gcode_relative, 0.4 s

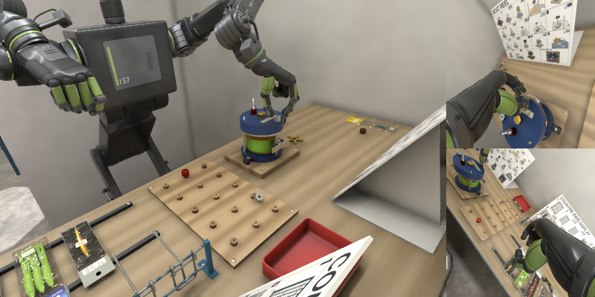R 384 -242 233, 0 0 -100, 91 42 0, 13, tips 18 27 106, 18 67 108, 6 43 74, -10 40 66, -22 39 60. L 541 159 159, 1 0 -100, -62 -78 -1, 20, tips 15 -29 125, 24 -64 125, 6 -64 125, -10 -40 66, -22 -40 59. Base. Camera 919 -343 408, -67 55 -49, 66 75 -7

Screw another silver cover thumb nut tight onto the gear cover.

T1 G91 G1 X0.0 Y-0.5 Z-0.1 A0.0 B0.0 C0.0 S13.6
T2 G91 G1 X-0.5 Y-1.1 Z-10.1 A0.0 B0.1 C47.3 S20.2
T2 M100 (little) 0.9 1.0 0.8
